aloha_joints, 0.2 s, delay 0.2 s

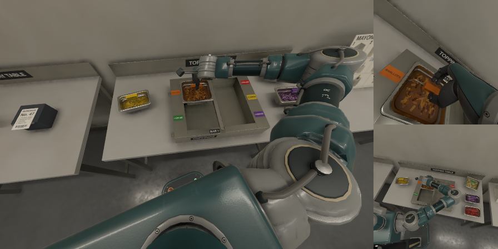R joints 80 65 -99 113 39 -64 82, 545 -256 113, 3 0 -100, 96 -28 3, 31, tips 15 22 124, 24 68 125, 6 69 125, -10 42 57, -22 41 52. Torso joints 703. Base. Camera 111 -28 621, 41 -16 -90, -37 -93 0
[1.404, 1.126, -1.732, 1.978, 0.680, -1.118, 1.424, 0.32, 0.015, 0.022, 0.124, 0.024, 0.068, 0.125, 0.006, 0.069, 0.125, -0.010, 0.042, 0.057, -0.022, 0.041, 0.052, 0.703, 0.000, 0.000, 0.000]

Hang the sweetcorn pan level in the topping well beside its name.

[1.477, 1.122, -1.746, 2.003, 0.736, -1.155, 1.409, 0.34, 0.015, 0.023, 0.124, 0.024, 0.070, 0.125, 0.006, 0.070, 0.125, -0.010, 0.041, 0.065, -0.021, 0.040, 0.058, 0.702, 0.000, 0.000, 0.000]
